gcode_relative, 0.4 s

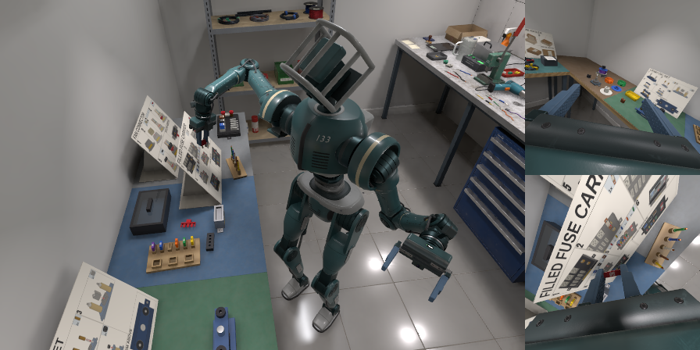R 276 -470 261, 14 -13 -98, -98 -18 -11, 28. L 272 482 310, 99 11 -7, 11 -99 5, 110. Base. Camera 799 581 1029, -48 -59 -65, -76 65 -4

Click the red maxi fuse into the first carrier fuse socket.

T1 G91 G1 X-79.4 Y-85.8 Z-16.5 A-2.9 B1.8 C-13.2 S18.8
